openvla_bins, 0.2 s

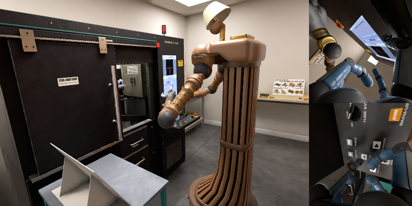R 237 196 1932, -24 87 44, 7 47 -88, 14, tips 0 0 179, 35 0 132, 0 34 132, -34 0 132. L 179 -96 1714, 16 -31 94, -98 2 18, 150, tips 0 93 178, -26 0 113, 0 -77 179, -77 0 179. Base. Camera 1492, -5 -97 -22

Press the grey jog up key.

132 105 118 128 128 128 19 128 128 128 128 128 128 128 128 128 128 128 128 128 128 128 128 128 128 197 128 128 128 128 128 128 128 128 128 128 128 128 128 128 128
